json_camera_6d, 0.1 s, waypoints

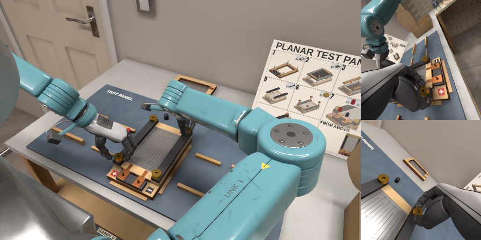R 21 29 785, 0 74 67, 42 -60 67, 17, tips 14 30 124, 24 62 125, 6 63 125. L -175 99 706, 0 74 67, -100 3 -3, 31, tips 15 -24 124, 24 -70 125, 6 -70 125. Base. Camera 614, 0 -74 -67
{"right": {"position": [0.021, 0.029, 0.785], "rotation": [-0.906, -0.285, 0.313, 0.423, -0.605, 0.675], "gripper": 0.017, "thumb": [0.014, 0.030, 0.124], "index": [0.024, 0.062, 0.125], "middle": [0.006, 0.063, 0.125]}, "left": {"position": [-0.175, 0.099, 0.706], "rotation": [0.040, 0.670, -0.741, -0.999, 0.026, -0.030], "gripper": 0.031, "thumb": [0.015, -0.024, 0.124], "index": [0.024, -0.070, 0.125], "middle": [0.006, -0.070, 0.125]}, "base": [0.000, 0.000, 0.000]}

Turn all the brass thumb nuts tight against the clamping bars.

{"right": {"position": [0.021, 0.029, 0.785], "rotation": [-0.755, -0.440, 0.487, 0.656, -0.503, 0.563], "gripper": 0.002, "thumb": [0.017, 0.044, 0.120], "index": [0.022, 0.055, 0.123], "middle": [0.006, 0.054, 0.122]}, "left": {"position": [-0.175, 0.100, 0.705], "rotation": [0.040, 0.670, -0.741, -0.999, 0.026, -0.030], "gripper": 0.031, "thumb": [0.016, -0.024, 0.124], "index": [0.023, -0.070, 0.125], "middle": [0.005, -0.069, 0.125]}, "base": [0.000, -0.001, 0.000]}
